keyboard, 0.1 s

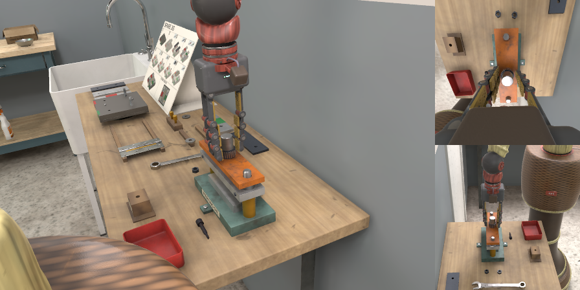R -8 338 658, 0 100 1, 91 0 41, 40. Camera 483, -4 46 89, 100 8 0

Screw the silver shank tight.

> q12
